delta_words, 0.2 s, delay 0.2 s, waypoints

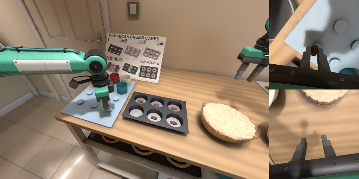R 472 241 390, 0 100 0, -95 0 30, 36. L -133 354 338, -1 100 0, -27 0 96, 16. Base. Head -1 38. Camera 1255, 0 62 79, 100 0 0

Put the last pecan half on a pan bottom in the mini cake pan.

R left 1 L right 98 down 1 near 6 cw 24 tipright 1 close 1 B500500500
